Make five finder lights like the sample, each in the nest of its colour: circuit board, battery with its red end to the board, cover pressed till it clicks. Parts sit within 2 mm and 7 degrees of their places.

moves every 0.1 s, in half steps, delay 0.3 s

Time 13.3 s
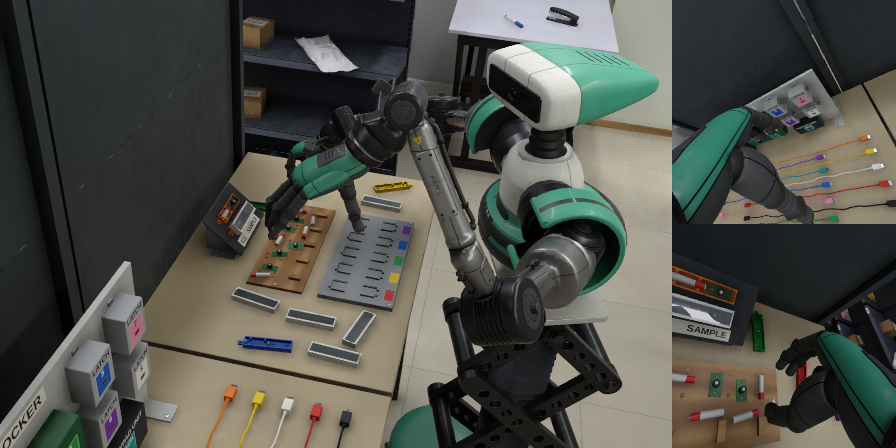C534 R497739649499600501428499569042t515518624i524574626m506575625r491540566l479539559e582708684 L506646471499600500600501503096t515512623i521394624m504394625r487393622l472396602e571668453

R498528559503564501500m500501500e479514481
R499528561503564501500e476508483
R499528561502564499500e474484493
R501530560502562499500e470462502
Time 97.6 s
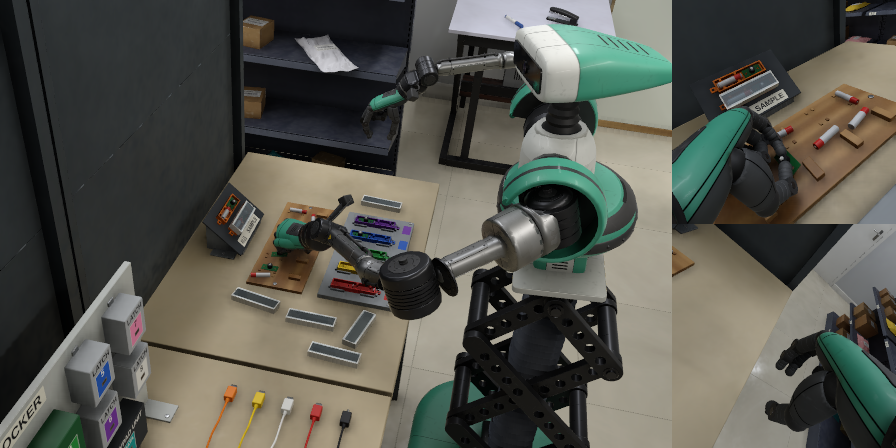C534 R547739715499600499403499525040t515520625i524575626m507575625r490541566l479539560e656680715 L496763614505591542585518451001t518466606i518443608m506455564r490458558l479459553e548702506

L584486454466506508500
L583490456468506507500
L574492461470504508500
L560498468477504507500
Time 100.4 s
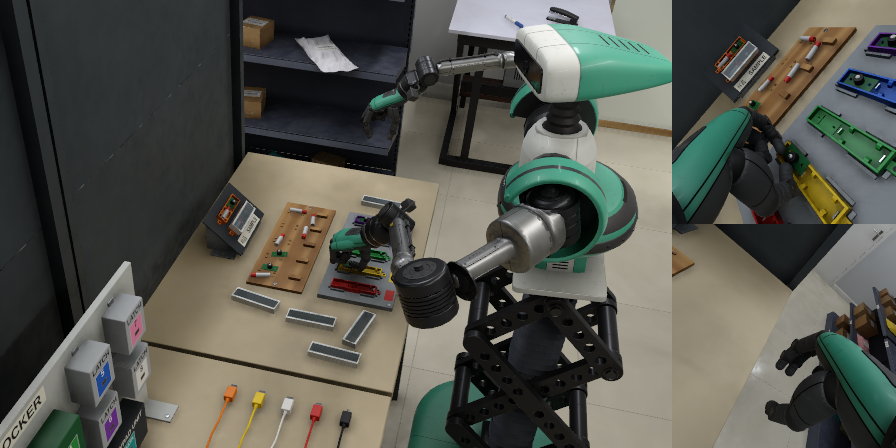C534 R548739715499600499403499525040t515520625i524575626m507575625r490541566l479539560e656680715 L525762595495600504584507446006t518469606i519438608m506456570r490459562l478459556e553697496

Ll501500501
Lr500500502
hold
Ll500501501
Lt500502500i500498500
L503500501500498500500
L505500502501496497500
L507500505504492494500l501501501
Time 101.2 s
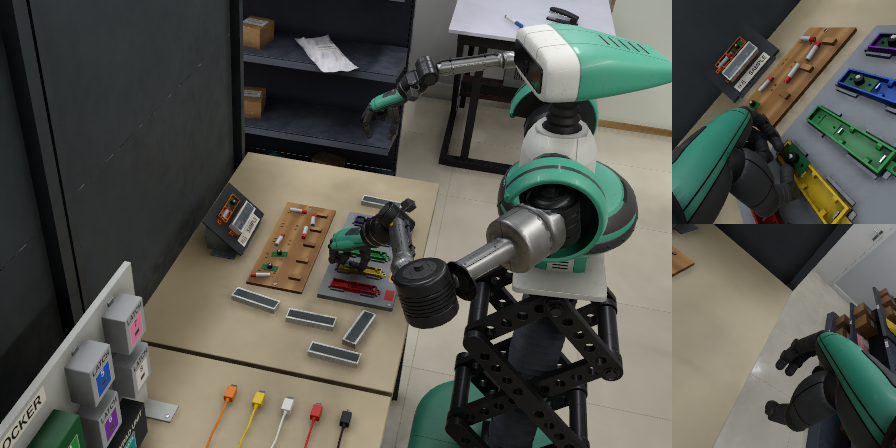C534 R548739715499600499403499525040t515520625i524575626m507575625r490541566l479539560e656680715 L524762595495600504584507446008t518470607i518436608m506457574r490460566l478460559e553697496

L506500508507488492500
L506502508505488493500
L505504506504490494500
hold
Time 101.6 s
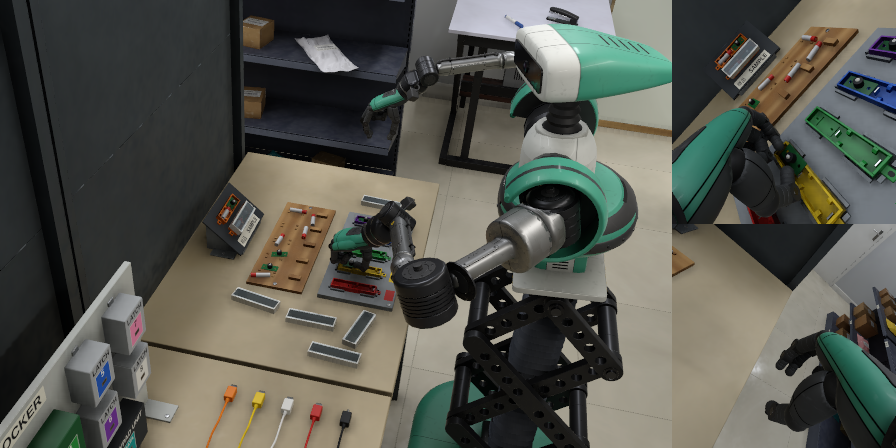C534 R548739715499600499403499525040t515520625i524575626m507575625r490541566l479539560e656680715 L526762596497600506586505450011t518471607i518434608m506456574r490460566l479461559e552698497

L501502502
hold
Lt500495500i501505500
L500500500
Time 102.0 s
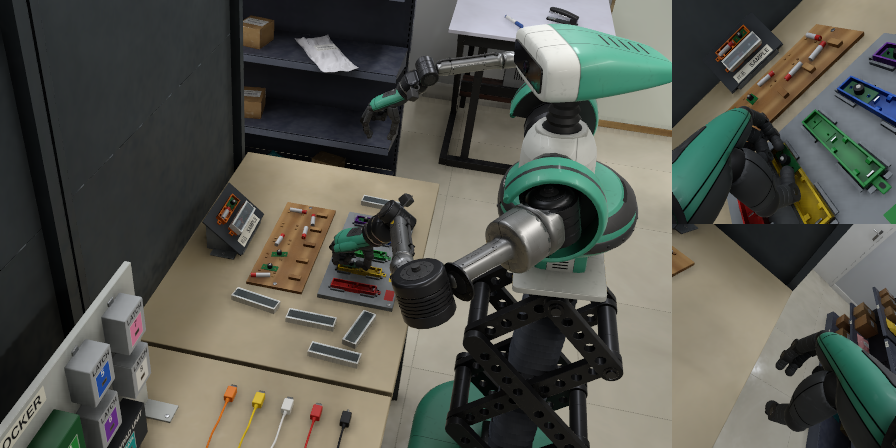C534 R548739715499600499403499525040t515520625i524575626m507575625r490541566l479539560e656680715 L526763597500600508589503455011t518471607i518434608m506456574r490460566l479461560e552699498

Li500505500
Li500505500
Lt500499500i500505500
Lt500498500i501505500
Lt500501499i500501499
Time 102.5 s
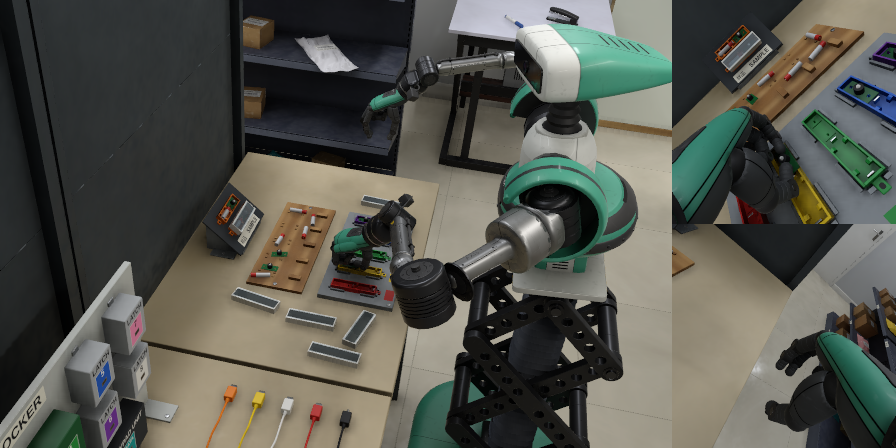C534 R548739715499600499403499525040t515520625i524575626m507575625r490541566l479539560e656680715 L526763598500600508589503455004t518467607i518439608m506456574r490460566l479461560e552699498

Lt500498498i500502498m500500498r500499498l500499498
Li500503498m500500497r500500497l500500497
Lt501496498i501504498m500500497
Lm500500497r500500497l501500497
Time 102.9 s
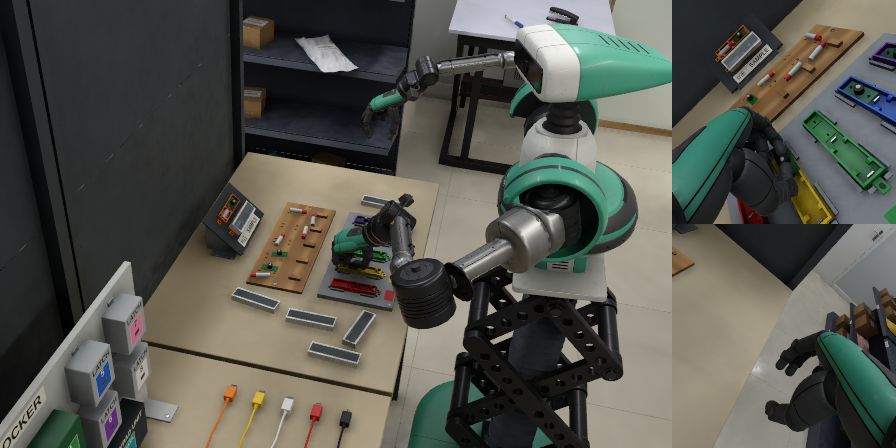C534 R548739715499600499403499525040t515520625i524575626m507575625r490541566l479539560e656680715 L526763598500600508589503455002t517467606i518443608m506456574r490460566l479461559e552699498

Lm500500497r500500497
Lt500497499m500500497r500500497l501499498
L500496500m500500497r500500497l500500498
L500490500
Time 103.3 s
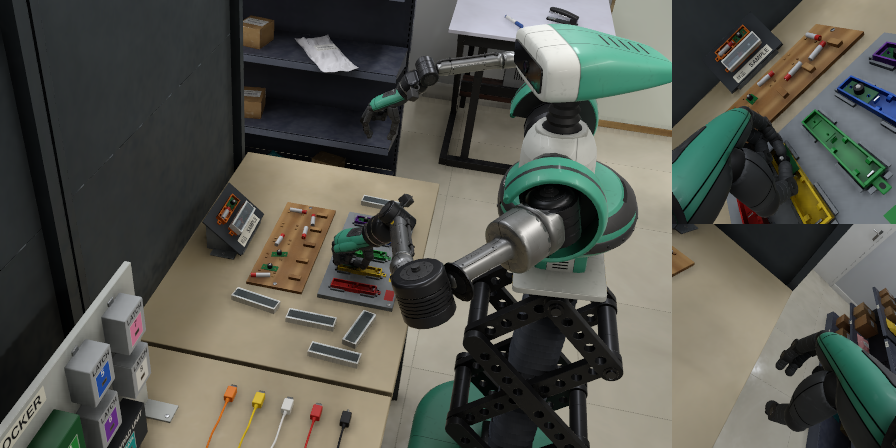C534 R548739715499600499403499525040t515520625i524575626m507575625r490541566l479539560e656680715 L526763598500600508589503455001t518466606i519443608m506456570r490460563l479461556e552699498

L499488498498498501500m500500497r500499498l500499498
L497490495494492505500
L495494494492490506500
L496498496492490506500m500499499r500499499l500499499
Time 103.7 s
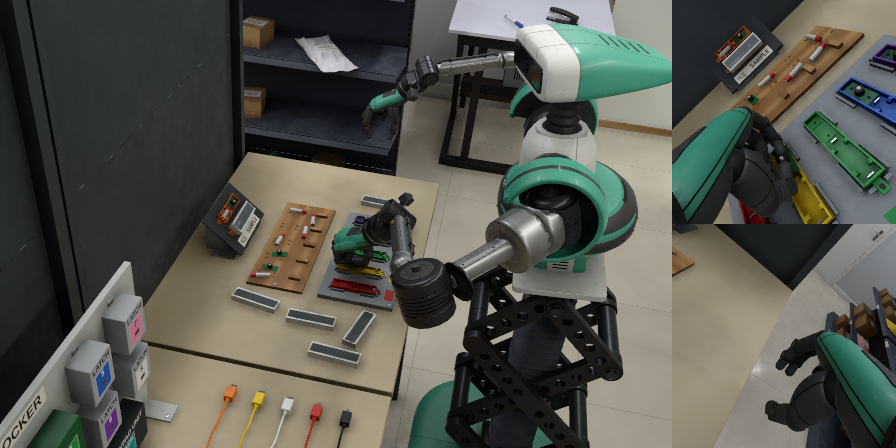C534 R548739715499600499403499525040t515520625i524575626m507575625r490541566l479539560e656680715 L526762598500600508589504455001t518466606i519443608m506456567r490460560l479461554e552699498

L496502497
hold
Lr499499499
hold
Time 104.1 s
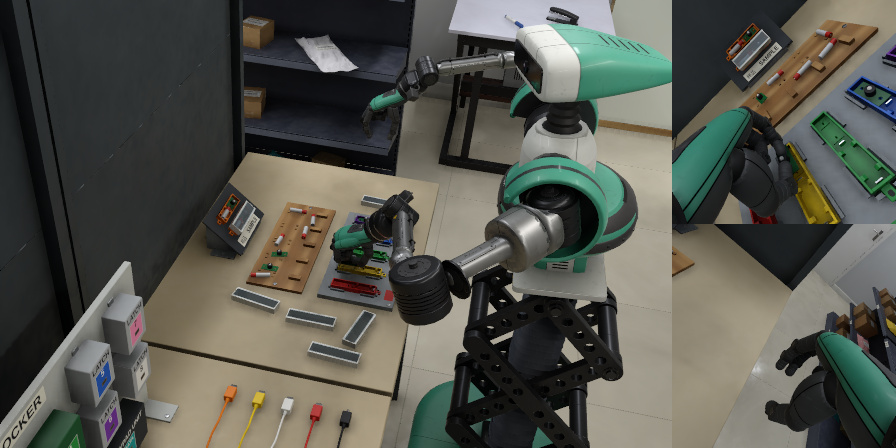C534 R548739715499600499403499525040t515520625i524575626m507575625r490541566l479539560e656680715 L525761596496600503592505460001t518466606i519443608m506456564r490459558l479459552e551699500

hold
L500502500497498499500
L502504499
L502508499
L500512500
L500510500
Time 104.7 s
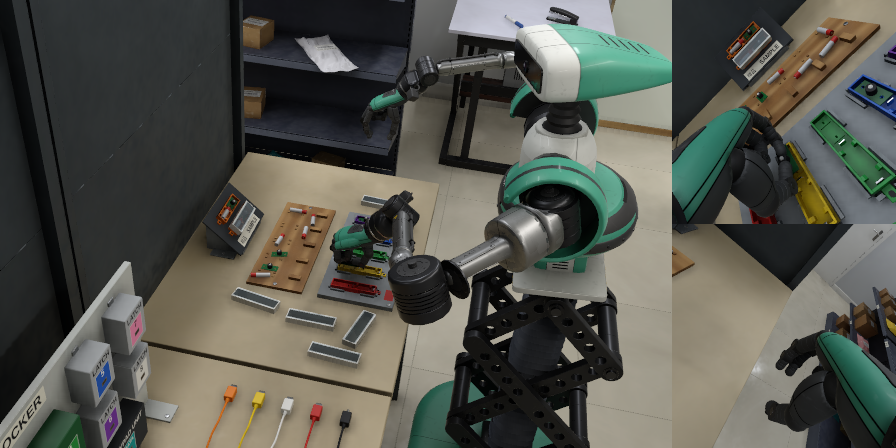C534 R548739715499600500403499525040t515520625i524575626m507575625r490541566l479539560e656680715 L525762596496600502592505461001t518466606i519443608m506455564r490458557l478459552e550699501

L500508500500498500500t500498499i500503499
Lt500499500i500501500
Lt500501500i500499500
Lt500502500
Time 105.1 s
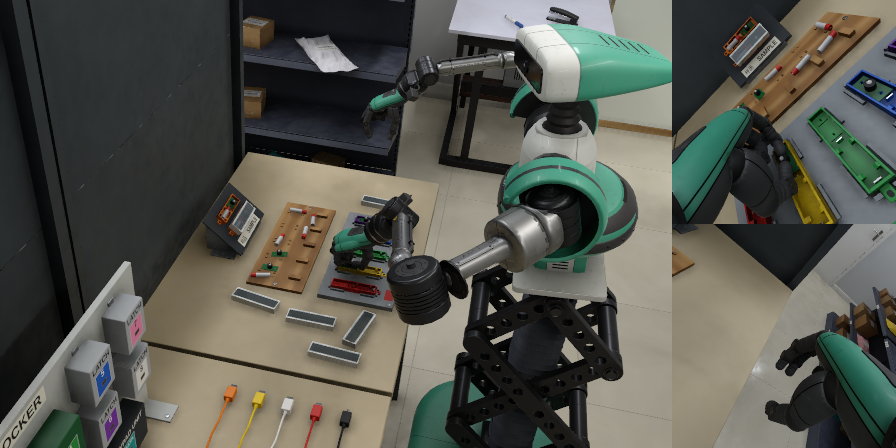C534 R548739715499600500403499525040t515520625i524575626m507575625r490541566l479539560e656680715 L525764596496600501592504461001t518466606i519443608m506455564r490458557l478459552e550700501

Lt500503500i500498499
Lt500503500i500497499
Lt500504501i500496500
hold
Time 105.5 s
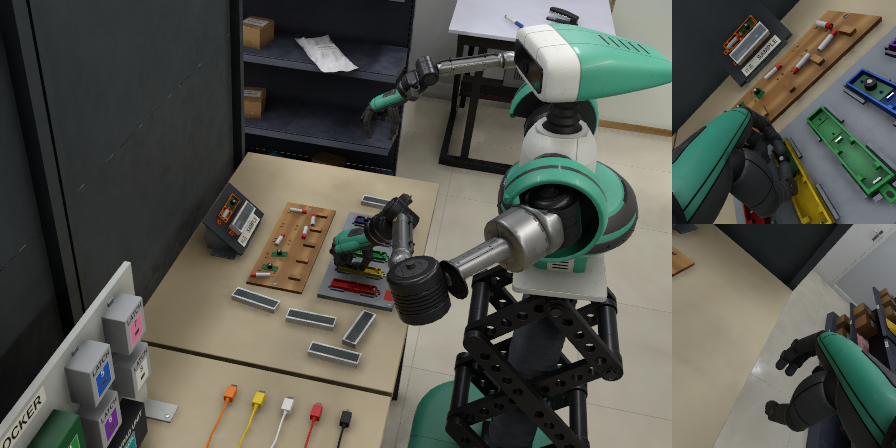C534 R548739715499600499403499525040t515520625i524575626m507575625r490541566l479539560e656680715 L525764596496600501592504462003t518467606i519442608m506455564r490458557l478459552e550701502

Lt500503500
Lt500503500
hold
hold
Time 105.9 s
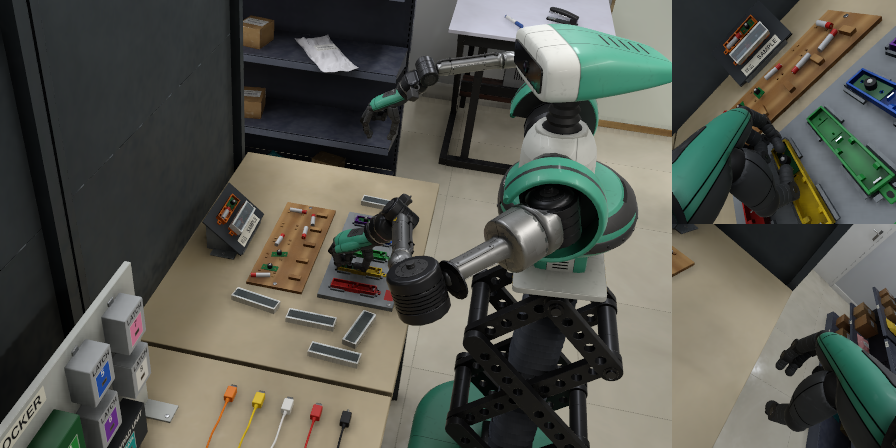C534 R548739715499600499403499525040t515520625i524575626m507575625r490541566l479539560e656680715 L525764596496600501592504462008t518470606i519438608m506455564r490458557l478459552e550701502

Lt500501501i499499500m500501510r500502509l500502508
L500498500t500498500i500501499m500501509r500502508l501502507
L500492500t500497500i500503499m500500504r500500503l501501503e496490500
L497482499i500503499m500500497r500500497l501500498
L484474499t500499501i499498501m500500502r500500502l500500501
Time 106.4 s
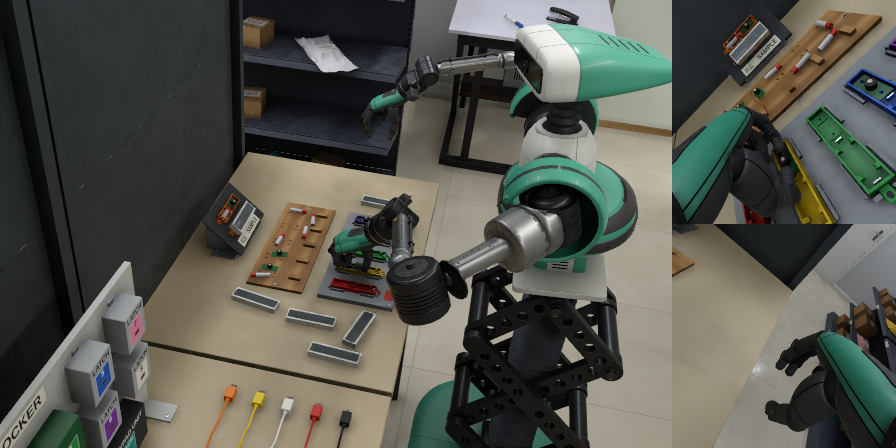C534 R548739715499600499403499525040t515520625i524575626m507575625r490541566l479539560e656680715 L525764596496600501592504462010t518472605i518437608m506457569r490460562l478460556e550701502

L464470500500498500500t500502501i499495501m500500502r500500502l500500502
L442476500500494500500r500500502l500500502
L426484499499492498500m500500502r500500501l500500501
L412490499499490498500
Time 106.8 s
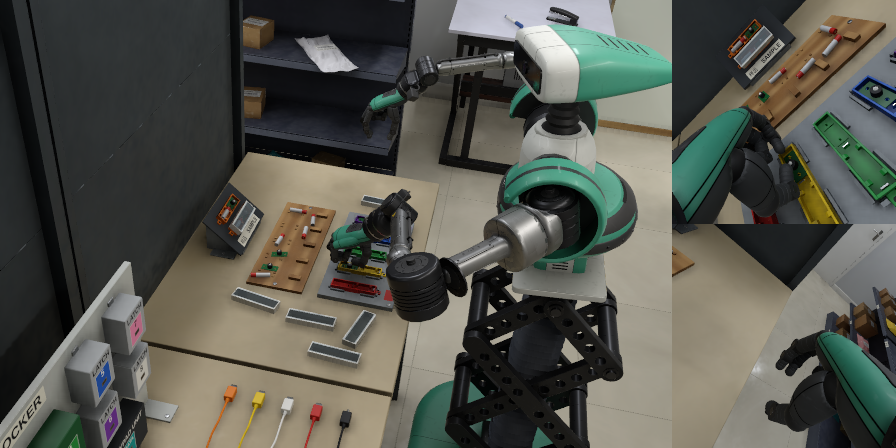C534 R548739715499600500403499525040t515520625i524575626m507575625r490541566l479539560e656680715 L522760596496600501593504463007t518470606i518437608m506457572r490460565l479461558e549698501

L403494499499490498500e486488525
L401498498497490499500e484490530
L401500498498490501500e485494532
L411502500500492500500e486500534
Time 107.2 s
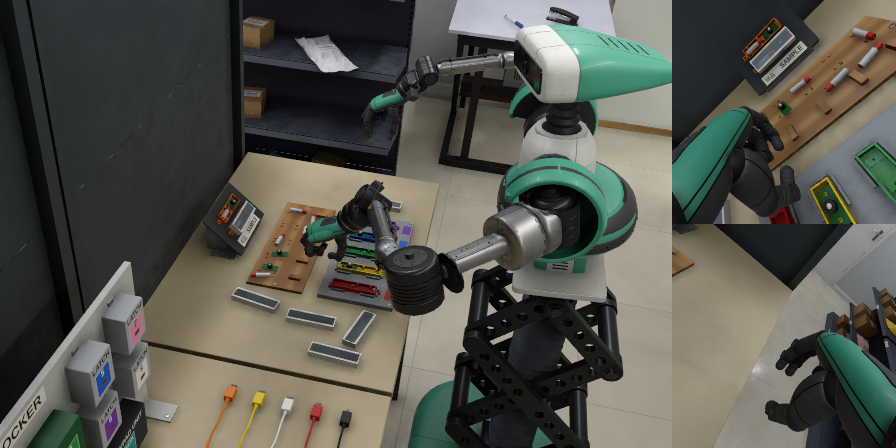C534 R548739715499600500403499525040t515520625i524575626m507575625r490541566l479539560e656680715 L508757596498600501595502468010t518471606i517435608m507457574r490460566l478461559e548697503

L421504499500492500500e488502530
L437510498500494500500e490504529
L453514499500496500500
L473516500
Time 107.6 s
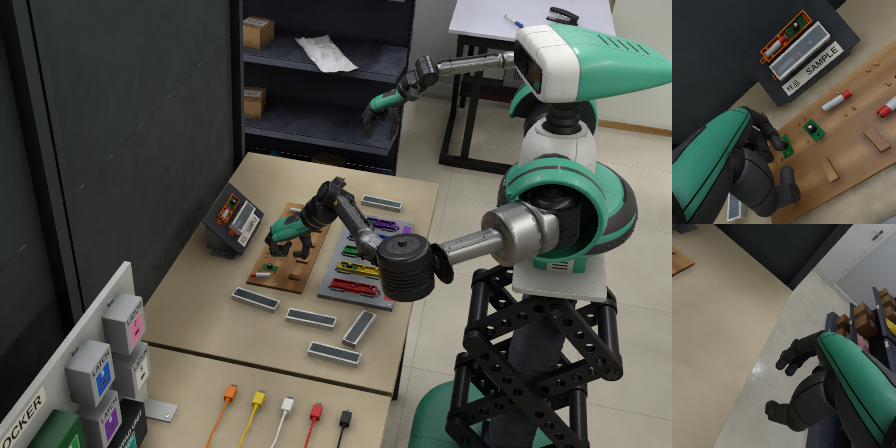C534 R548739715499600500403499525040t515520625i524575626m507575625r490541566l479539560e656680715 L489757596499600500596501474010t518471606i517435608m507457574r490460566l478461559e545695510

L490516498
L499510498
L500504500
hold
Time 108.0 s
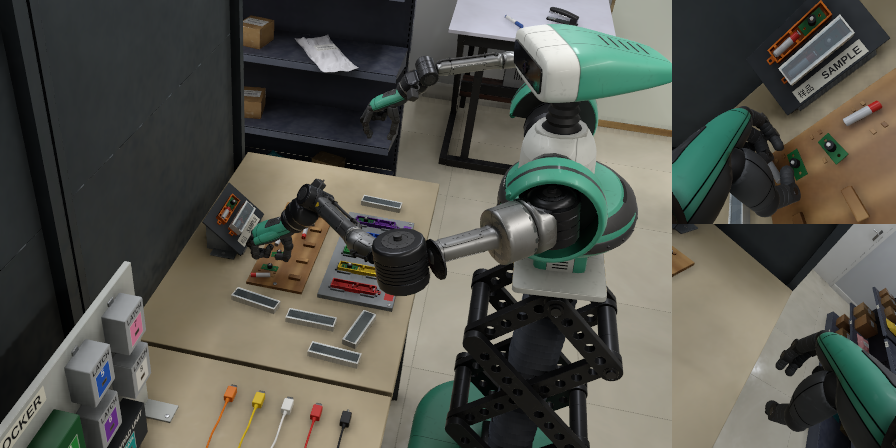C534 R548739715499600500403499525040t515520625i524575626m507575625r490541566l479539560e656680715 L480761596499600499597500476010t518471606i517435608m507457574r490460566l478461559e543697515

hold
L500504500500498500500
L500510500502496499500
L500518500
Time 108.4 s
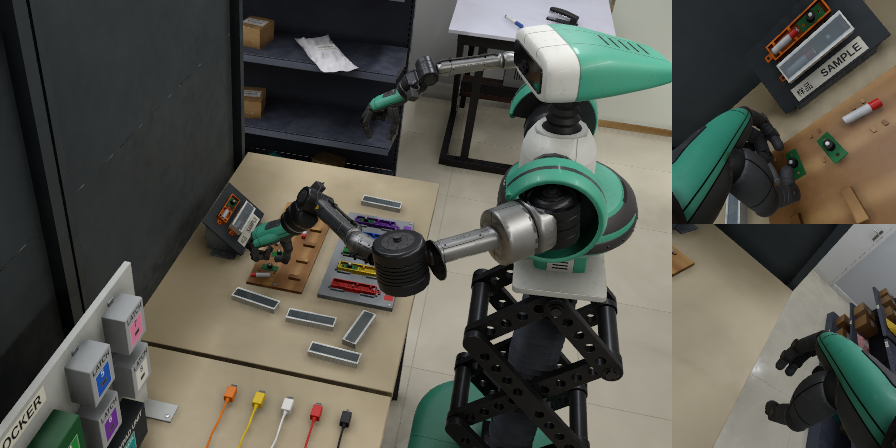C534 R548739715499600499403499525040t515520625i524575626m507575625r490541566l479539560e656680715 L480761596499600499597501476010t518471606i517435608m507457574r490460566l478461559e543697515

L502520499
L502518499
L499514498
hold
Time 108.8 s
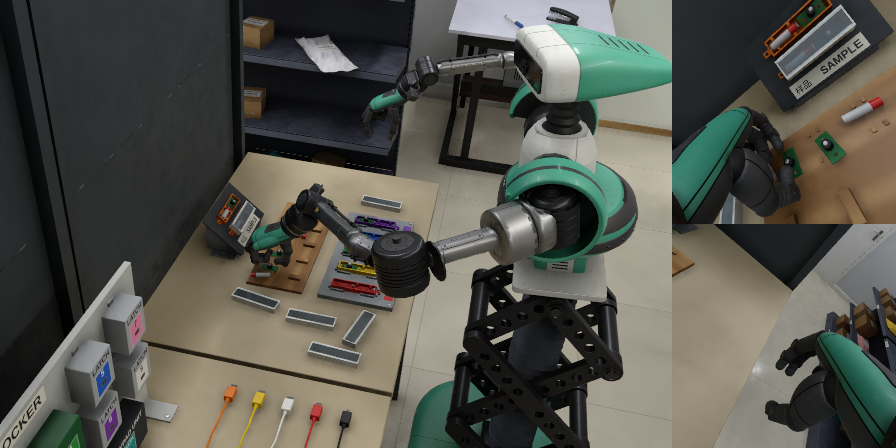C534 R548739715499600499403499525040t515520625i524575626m507575625r490541566l479539560e656680715 L480764596500600500597501478010t518471606i517435608m507457574r490460566l478461559e544698516

hold
hold
Lt500495500i501505500
hold
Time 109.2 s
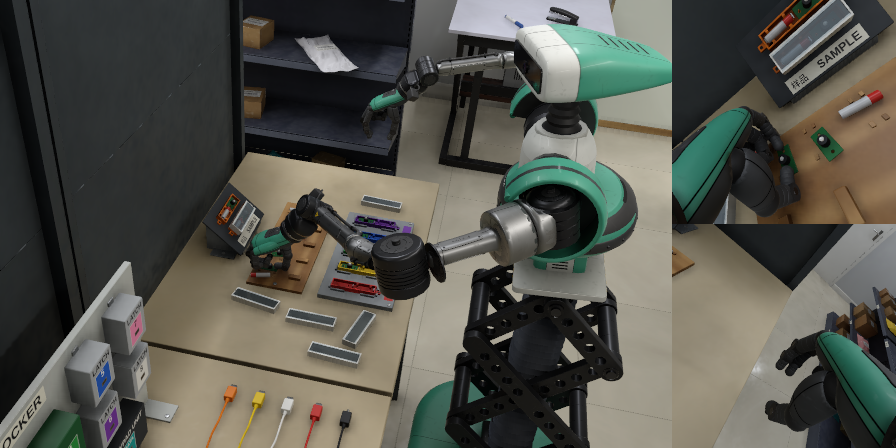C534 R548739715499600499403499525040t515520625i524575626m507575625r490541566l479539560e656680715 L480766596500600500597500478010t518471606i517435608m507457574r490460566l478461559e544699516

Li501505500
Li500505500
Lt500499500i500505500
Lt500499500i500505500
Lt500501499i500501499
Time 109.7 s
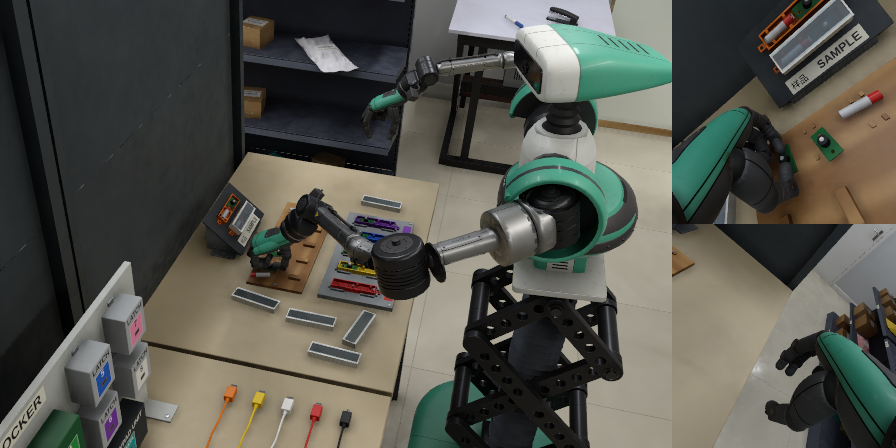C534 R548739715499600499403499525040t515520625i524575626m507575625r490541566l479539560e656680715 L480766596500600500597501478003t518467606i518440608m507457574r490460566l478461559e544699516

Lt500498498i500502498m500500497r500500498l501500498
Lr500500497
Lt501496499i501504499m500500497l501500497
Lm500500497r500500497
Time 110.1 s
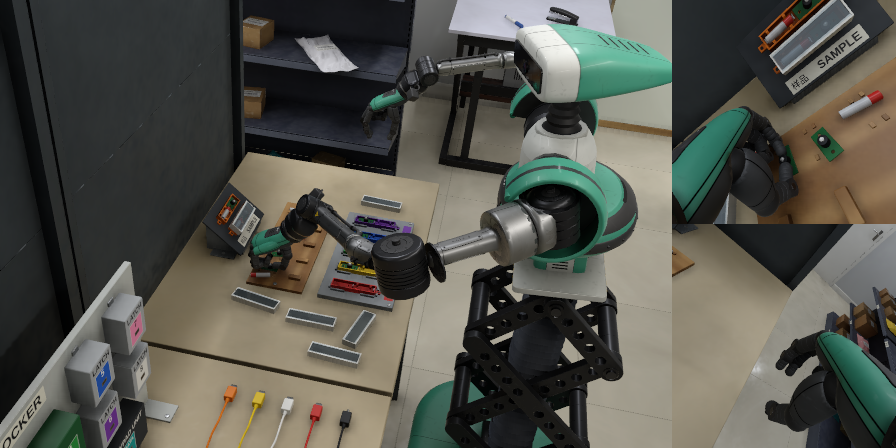C534 R548739715499600499403499525040t515520625i524575626m507575625r490541566l479539560e656680715 L480766596500600500598501478002t517467606i518443608m507457574r490460566l478461559e544699516

Lm500500497r500500497l500500498
Lt500496499m500500497l500500498
L500496500i500504498m500500497r500500497l500499498
L500490500
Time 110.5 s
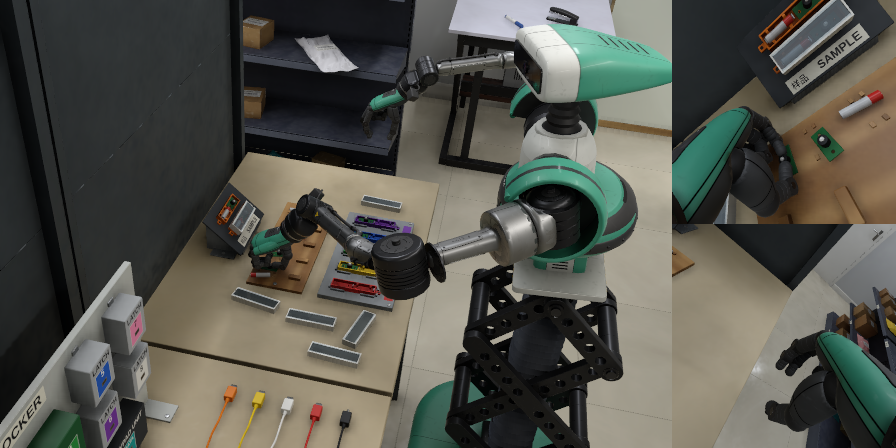C534 R548739715499600499403499525040t515520625i524575626m507575625r490541566l479539560e656680715 L480766596499600500598501478001t518466606i519443608m507456569r490460562l479461556e544699516

L508482498m500500497r500499498l500499498
L521478492
L539478485
L556482479m500499499r500499499l500499499e513486458
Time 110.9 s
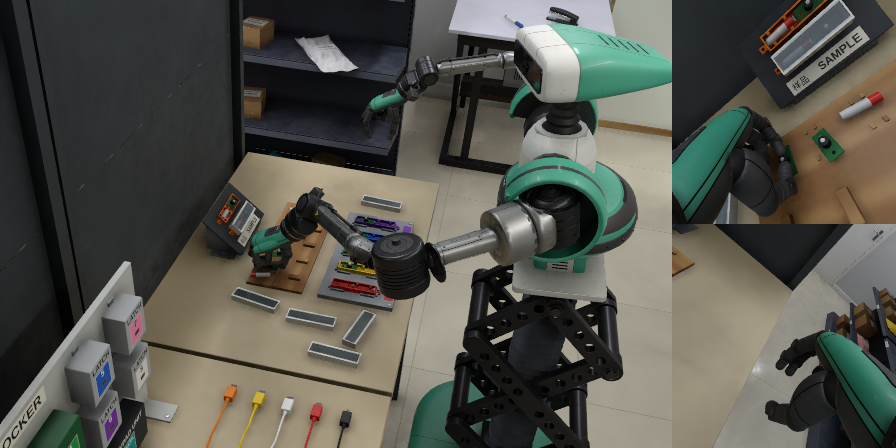C534 R547739715499600499403499525040t515520625i524575626m507575625r490541566l479539560e656680715 L480765596499600500597501478001t518466606i518443608m507456567r490460559l479460554e544699516

L572486473
L585490469500498500500
L590492466
L592492465498498501500
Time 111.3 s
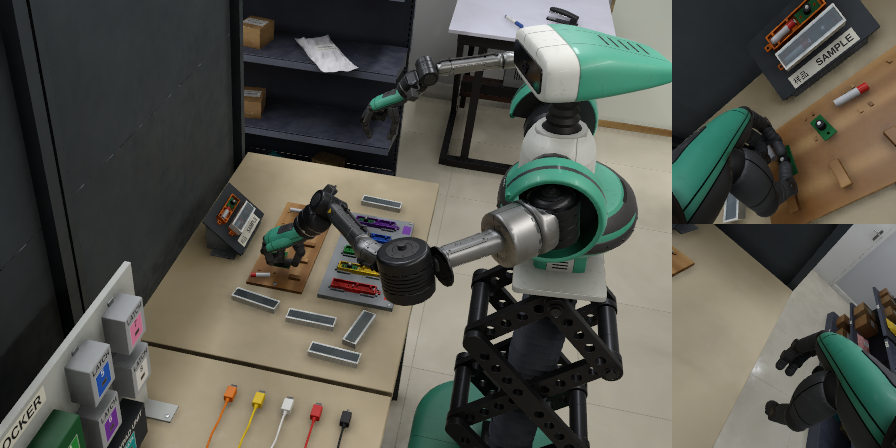C534 R547739715499600499403499525040t515520625i524575626m507575625r490541566l479539560e656680715 L489761592499600500597501478001t518466606i518443608m507456564r490459558l478459552e545697510

L589494467e525492456
L582496471
L568500475499498498500
L555502480
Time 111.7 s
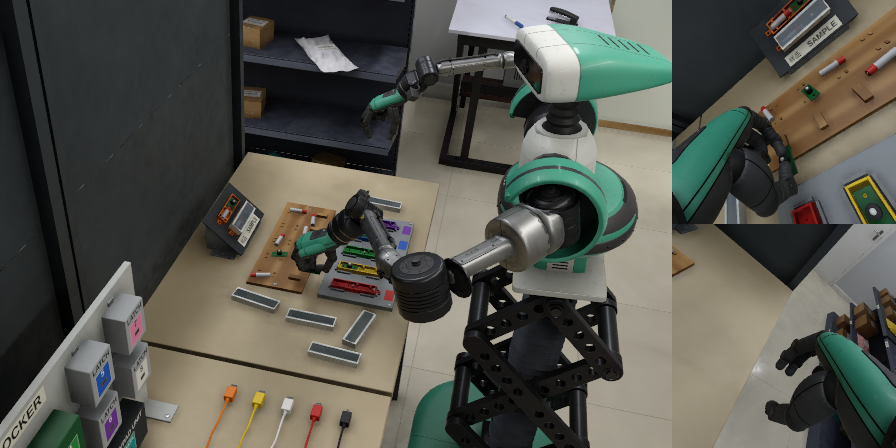C534 R548739715499600499403499525040t515520625i524575626m507575625r490541566l479539560e656680715 L509759585497600500598503479001t518466606i518443608m507456564r490458558l478458552e552696497

L539508485
L521512494
L508512498
L502506499
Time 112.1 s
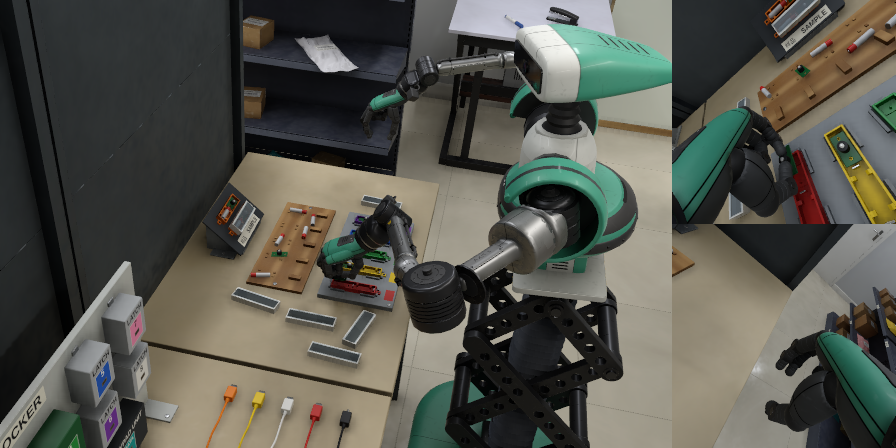C534 R548739715499600499403499525040t515520625i524575626m507575625r490541566l479539560e656680715 L520760580498600500598502480001t518466606i518443608m507456564r490458558l478458552e556696491

hold
hold
hold
L500500500
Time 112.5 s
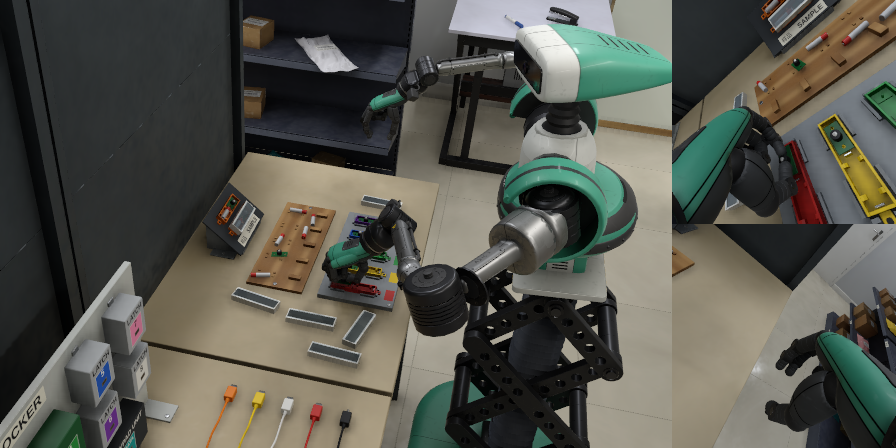C534 R547739715499600499403499525040t515520625i524575626m507575625r490541566l479539560e656680715 L521761580498600499598502480001t518466606i518443608m507456564r490458558l478458552e556697491

L499502503501498502500
L499506503
L500512500
L500510500
L500506500t501497499i501503498r500499500
L500502500t500499500i500501500r500499500
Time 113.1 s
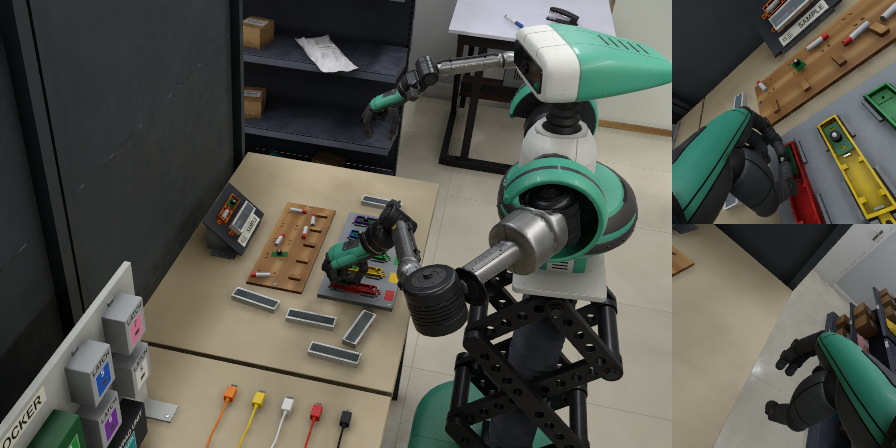C534 R548739715499600499403499525040t515520625i524575626m507575625r490541566l479539560e656680715 L521762580497600500598503481001t518466606i518443608m507456564r490458558l478458552e556697492

Lt500501500i500499500r500501500
Li500499500r500501500
Lt500502500i500498500
Lt500503500i500497500
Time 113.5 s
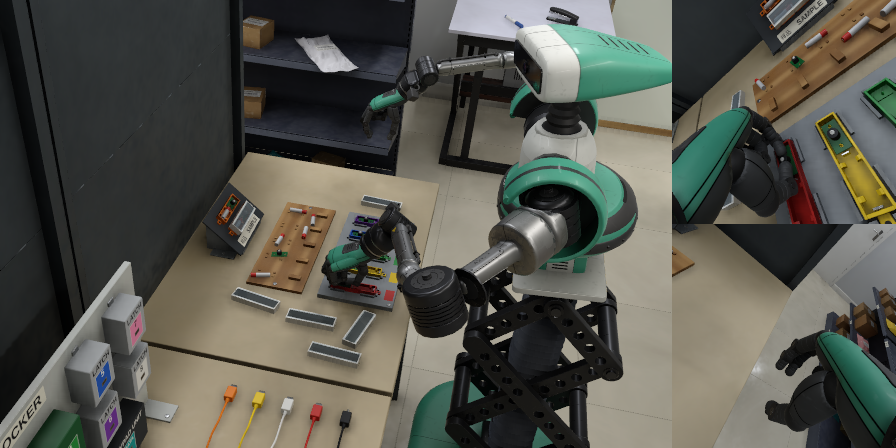C534 R548739715499600500403499525040t515520625i524575626m507575625r490541566l479539560e656680715 L521764580497600500598503481002t518466607i519443608m507456564r490458558l478458552e556698492

Lt500505500i499495500
Lt500503500
Lt500500499i499497500m500500502r500500501l500501501
Lt500498500m500501505r500501504l501502503
